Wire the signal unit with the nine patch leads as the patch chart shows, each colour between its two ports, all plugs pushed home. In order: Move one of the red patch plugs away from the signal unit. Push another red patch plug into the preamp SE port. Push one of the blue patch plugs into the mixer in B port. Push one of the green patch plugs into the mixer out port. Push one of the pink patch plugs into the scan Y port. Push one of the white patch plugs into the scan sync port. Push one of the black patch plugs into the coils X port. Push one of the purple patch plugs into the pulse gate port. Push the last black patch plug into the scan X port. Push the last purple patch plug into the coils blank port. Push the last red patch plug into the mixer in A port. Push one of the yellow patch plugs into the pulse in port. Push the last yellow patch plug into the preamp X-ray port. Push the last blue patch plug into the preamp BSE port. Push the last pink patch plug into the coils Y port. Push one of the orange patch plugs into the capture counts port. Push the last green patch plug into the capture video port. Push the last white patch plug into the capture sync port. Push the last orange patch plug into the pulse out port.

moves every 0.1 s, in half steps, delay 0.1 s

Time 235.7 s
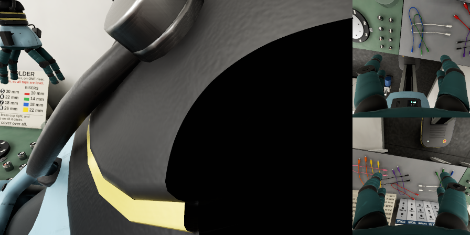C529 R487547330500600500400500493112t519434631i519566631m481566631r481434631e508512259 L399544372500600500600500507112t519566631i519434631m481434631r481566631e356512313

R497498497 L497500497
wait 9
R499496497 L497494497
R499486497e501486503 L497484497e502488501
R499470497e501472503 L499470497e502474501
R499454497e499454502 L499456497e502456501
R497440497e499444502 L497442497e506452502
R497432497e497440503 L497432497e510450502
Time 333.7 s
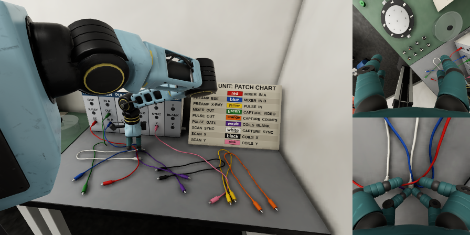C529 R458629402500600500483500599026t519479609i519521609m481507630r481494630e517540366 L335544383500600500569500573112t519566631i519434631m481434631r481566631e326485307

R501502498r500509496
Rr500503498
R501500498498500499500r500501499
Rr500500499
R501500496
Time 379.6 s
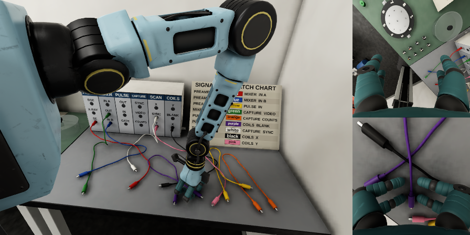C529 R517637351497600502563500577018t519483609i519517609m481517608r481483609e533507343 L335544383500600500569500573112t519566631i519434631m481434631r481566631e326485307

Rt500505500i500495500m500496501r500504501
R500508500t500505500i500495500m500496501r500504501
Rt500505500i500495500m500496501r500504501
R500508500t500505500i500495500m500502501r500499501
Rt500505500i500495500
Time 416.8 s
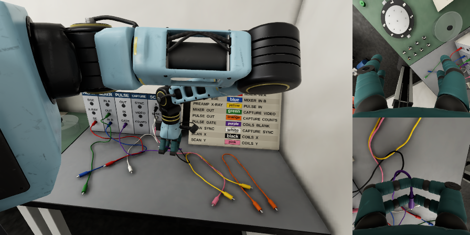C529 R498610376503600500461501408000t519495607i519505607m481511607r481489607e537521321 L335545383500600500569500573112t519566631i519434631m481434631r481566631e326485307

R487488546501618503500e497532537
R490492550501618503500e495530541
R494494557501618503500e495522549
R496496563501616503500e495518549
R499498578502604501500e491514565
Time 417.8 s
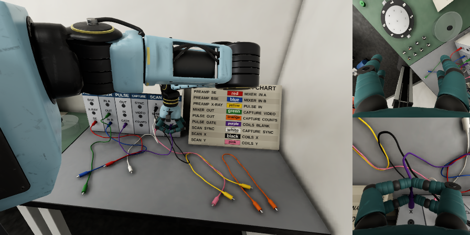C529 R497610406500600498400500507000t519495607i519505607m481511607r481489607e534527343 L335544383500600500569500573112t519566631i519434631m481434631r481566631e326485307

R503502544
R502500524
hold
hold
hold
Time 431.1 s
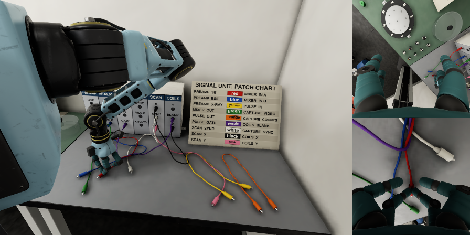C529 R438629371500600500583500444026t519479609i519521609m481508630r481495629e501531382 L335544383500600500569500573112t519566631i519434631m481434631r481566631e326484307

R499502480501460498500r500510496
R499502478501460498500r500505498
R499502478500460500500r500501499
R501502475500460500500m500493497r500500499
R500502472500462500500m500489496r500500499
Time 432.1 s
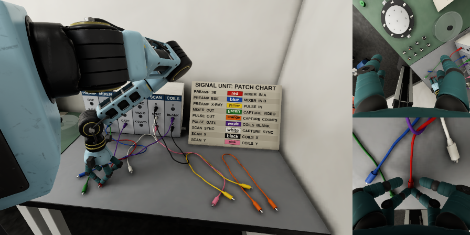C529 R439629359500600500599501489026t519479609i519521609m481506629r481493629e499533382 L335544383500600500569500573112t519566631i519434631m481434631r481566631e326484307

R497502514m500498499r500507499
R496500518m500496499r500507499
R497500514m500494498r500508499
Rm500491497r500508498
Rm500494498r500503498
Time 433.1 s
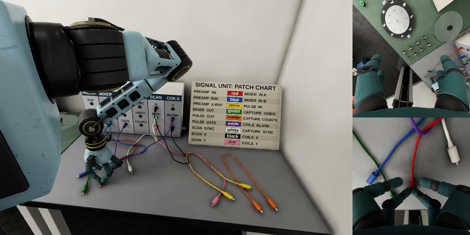C529 R438629362500600499599500490026t519479609i519521609m481514631r481489628e499532383 L335544383500600500569500573112t519566631i519434631m481434631r481566631e326484307

R500486500503500499500t500503498i500495497m500520500r500476503e508504495
R499480497t500504498i500494497m500501497r500487505e511504493
R501482496t500499500i500501500m500503491r500490498e514504492
R500486496t500498502m500494482r500505484
R501492498i500504502m500494483r500506484
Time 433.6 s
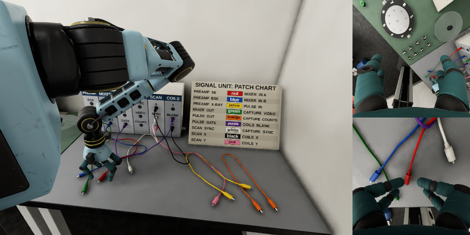C529 R438626362500600500599500489021t519480608i519518607m481535627r481465626e501532382 L335544383500600500569500573112t519566631i519434631m481434631r481566631e326484307

Rm500492487r500507487
Rm500493492r500506492
Rt500501499i500499499m500499499r500500499
Rt500506496i500491495m500491497r500509497
Rt500499500i500501500m500498498r500503498
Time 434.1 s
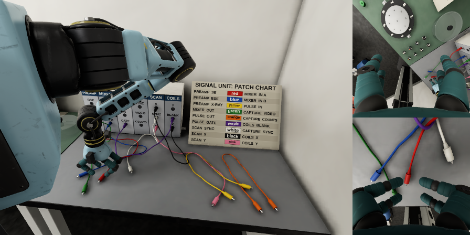C529 R438626362500600500599500490024t519480609i519520608m481526611r481474611e501532381 L335544383500600500569500573112t519566631i519434631m481434631r481566631e326484307

R500500500t500498501r500501498
R499502502502500501500m500499499r500500499
R500510506504500500500r500501500
R502518507506500500500
R502520507i500500501
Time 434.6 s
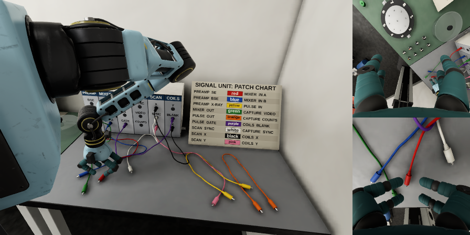C529 R438627363500600502599500490026t519479609i519521609m481521609r481479609e501533381 L335544383500600500569500573112t519566631i519434631m481434631r481566631e326484307

R501516503504500500500
hold
R501504498
hold
hold
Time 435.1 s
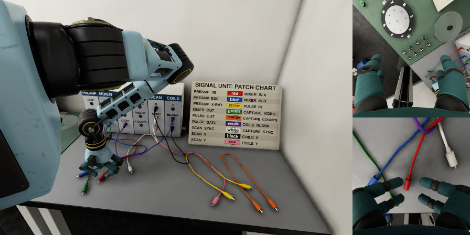C529 R439629364500600504599500490026t519479609i519521609m481521609r481479609e500534381 L335544383500600500569500573112t519566631i519434631m481434631r481566631e326484307

hold
R499498502500504500500
R500498506500508500500
R500498511500516500500
R501500515500524500500
R502502518500528500500
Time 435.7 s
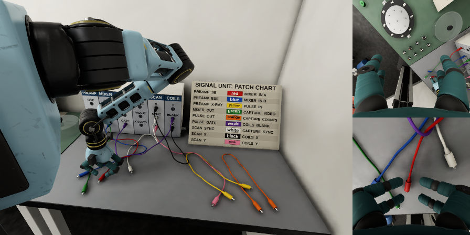C529 R439629365501600504599500484026t519479609i519521609m481521609r481479609e500534381 L335544383500600500569500573112t519566631i519434631m481434631r481566631e326484307

R501504520500528500500
R501508515500524500500
R500514513500518500500
R500520506500512500500
R499526502
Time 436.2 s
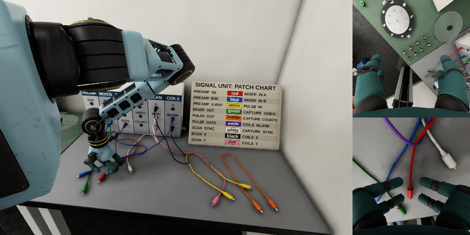C529 R439631369501600503595500467026t519479609i519521609m481521609r481479609e501534381 L335544383500600500569500573112t519566631i519434631m481434631r481566631e326484307

R501528498
R501524498
R501518498
R499512497
hold
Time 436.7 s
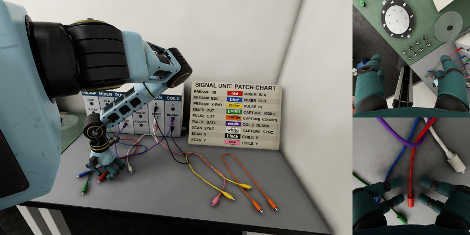C529 R439636369502600503594500466026t519479609i519521609m481521609r481479609e499537381 L335544383500600500569500573112t519566631i519434631m481434631r481566631e326484307

hold
R501502498
hold
Rm500501501
Rr500499501
Rt500505500i500495500m500496501r500504501
R501504498
Rt500505501i500495500m500496501r500504501
R501506498t500505500i500495500m500496501r500504501
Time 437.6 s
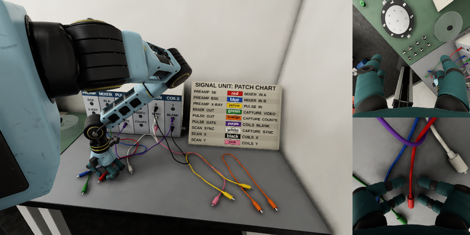C529 R439637369501600503594500466019t519483609i519518609m481518608r481482608e499537381 L335544383500600500569500573112t519566631i519434631m481434631r481566631e326484307

Rt500505500i500495500m500496501r500504501
R501508498t500505500i500495500m500496501r500504501
Rt500505500i500495500m500496501r500504501
Rt500505500i500495500m500501501r500499501
R503508499t500505500i500495500m500502501r500498501
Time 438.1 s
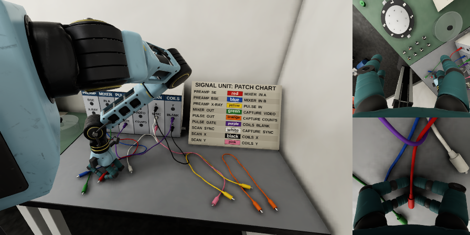C529 R439637369501600503594500466002t519491609i519510609m481513608r481487608e499537381 L335544383500600500569500573112t519566631i519434631m481434631r481566631e326484307

Rt500505500i500495500
R503508499t500500501i500499500
Rt500504497i500493495m500494497r500506497
Rt500508493i500487490m500487492r500513492
Rt500511490i500483485m500483487r500517487
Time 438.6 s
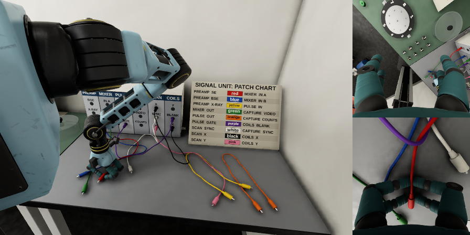C529 R439637369501600503594500466000t519494609i519508609m481513607r481487607e498537381 L335544383500600500569500573112t519566631i519434631m481434631r481566631e326484307

R503502499m500485489r500515489
R501496498t500510492
R501484498i500484487
R501470498
R501460498e508478501
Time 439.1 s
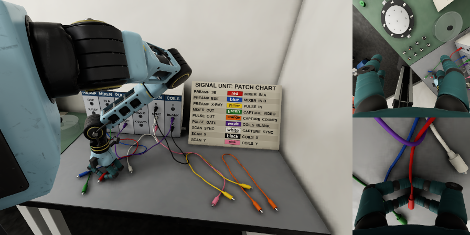C529 R439636369501600503594500466000t519495607i519507607m481511607r481489607e499537381 L335545383500600500569500573112t519566631i519434631m481434631r481566631e326484307

R501458498
R501464498
R499472497m500485488
hold
R499492497
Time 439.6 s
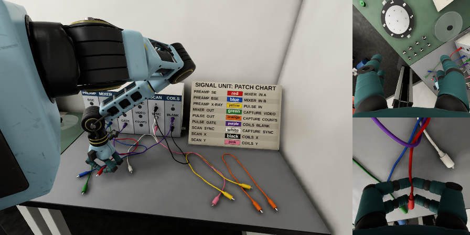C529 R439629369501600503594500466000t519495607i519507607m481511607r481489607e501533381 L335544383500600500569500573112t519566631i519434631m481434631r481566631e326484307

hold
hold
R501498498
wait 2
R499490497500508500500
R496480499500518500500
R489464502502546501500
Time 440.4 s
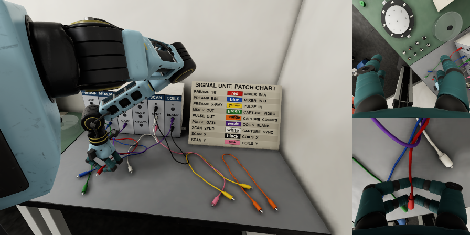C529 R439628369501600503594500465000t519495607i519507607m481511607r481489607e502533381 L335544383500600500569500573112t519566631i519434631m481434631r481566631e326484307

R483448506502570501500
R477438511503592499500
R472434517502604501500
R468434522502610501500e488484510
R466436528502612501500
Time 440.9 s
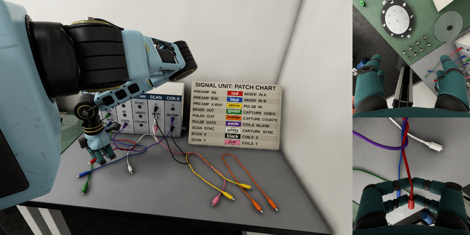C529 R435617371503600503560501420000t519495607i519507607m481511607r481489607e502531381 L335544383500600500569500573112t519566631i519434631m481434631r481566631e326484307

R466440534502612501500
R466444541502610501500
R466450545501610503500
R467454550501610503500
R468458552501612503500e476488513
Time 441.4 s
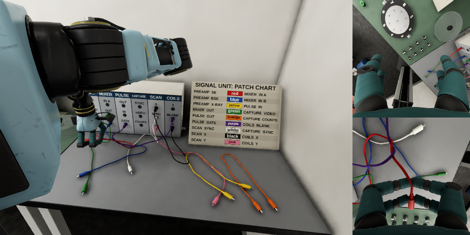C529 R429606379504600502494502400000t519495607i519507607m481511607r481489607e500529383 L335544383500600500569500573112t519566631i519434631m481434631r481566631e326484307

R468462557501612503500
R471468560503612503500
R475474561503612503500
R479480563503612503500
R483484564503608503500
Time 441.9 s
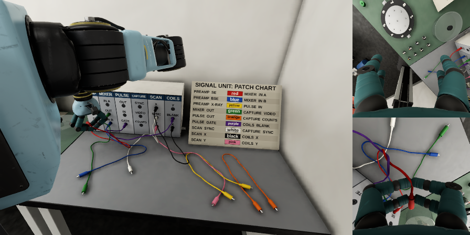C529 R422599392502600500419502441000t519495607i519506607m481511607r481489607e495528385 L335544383500600500569500573112t519566631i519434631m481434631r481566631e326484307

R486488561503592503500
R490492556503574503500
R490494550503560503500e487524501
R493498559504546501500e484546498
R498504576502528501500e478542501
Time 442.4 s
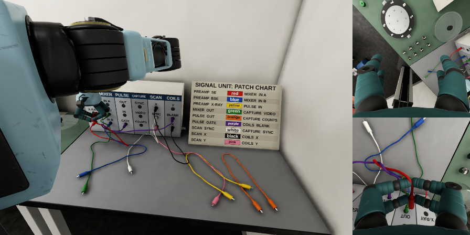C529 R419597404500600500400500497000t519495607i519506607m481511607r481489607e492531386 L335544383500600500569500573112t519566631i519434631m481434631r481566631e326484307

R501508584502514501500e475526504
R504508576e475512505
R503506556
R503504533
hold
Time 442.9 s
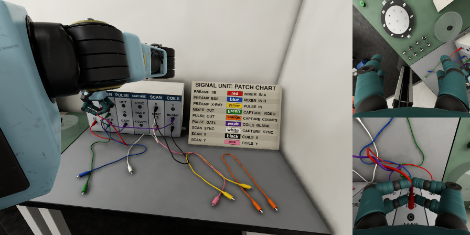C529 R419598419500600500400500506000t519495607i519506607m481511607r481489607e489534386 L335544383500600500569500573112t519566631i519434631m481434631r481566631e326484307

hold
R500498500
R500498500503500499500
hold
R499498497
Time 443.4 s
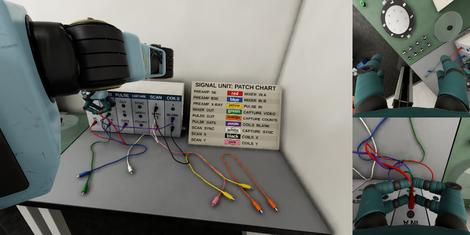C529 R420599421500600502400500506000t519495607i519506607m481511607r481489607e488534386 L335544383500600500569500573112t519566631i519434631m481434631r481566631e326484307

hold
hold
R501498503
R501500509502502501500
R501500513
R501500513
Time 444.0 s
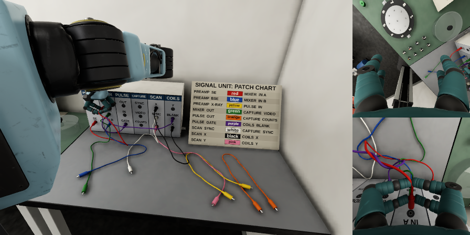C529 R420599422500600502400500506000t519495607i519506607m481511607r481489607e488534386 L335544383500600500569500573112t519566631i519434631m481434631r481566631e326484307

R501498509
R500498506
R500498504
hold
R499498502
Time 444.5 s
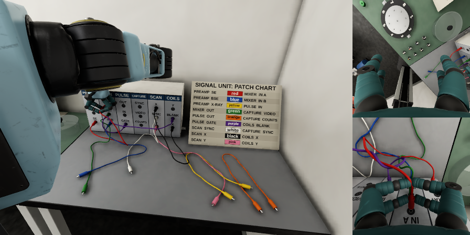C529 R420599424500600502400500507000t518495607i519506607m481511607r481489607e487534387 L335544383500600500569500573112t519566631i519434631m481434631r481566631e326484307

hold
R500498500
R500498500
hold
R500498500
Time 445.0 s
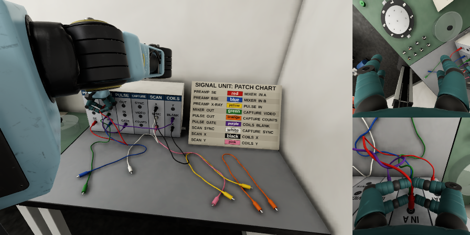C529 R420599425500600502400500507000t518495607i519506607m481511607r481489607e487534387 L335544383500600500569500573112t519566631i519434631m481434631r481566631e326484307

R500498500
R500498500
R499498502
hold
R501498503
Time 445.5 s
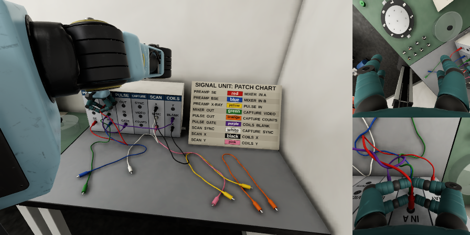C529 R420599425500600502400500507000t518495607i519506607m481511607r481489607e486534387 L335544383500600500569500573112t519566631i519434631m481434631r481566631e326484307

hold
hold
R500498500
hold
hold
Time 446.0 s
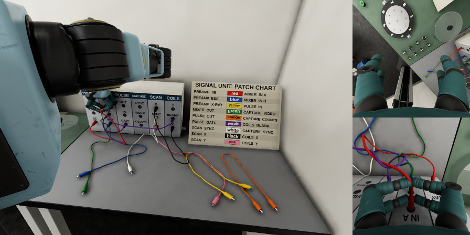C529 R420599426500600502400500507000t518495607i519506607m481511607r481489607e486534387 L335544383500600500569500573112t519566631i519434631m481434631r481566631e326484307

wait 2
Rr500515488
R500498500
R500498504
R501496509
R500496511
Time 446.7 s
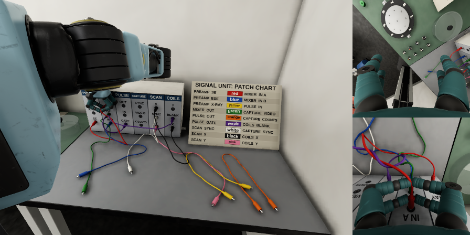C529 R420599427500600502400500507000t518495607i519506607m481511607r481489607e486534387 L335544383500600500569500573112t519566631i519434631m481434631r481566631e326484307

R501498513
R501500513
R501500515
hold
R501500513
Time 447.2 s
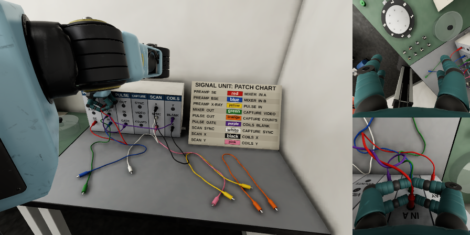C529 R420598427500600503400500507000t518495607i519506607m481511607r481489607e485535387 L335544382500600500569500573112t519566631i519434631m481434631r481566631e326484307

R502500507
R501500503
R501500498
R501500496
hold
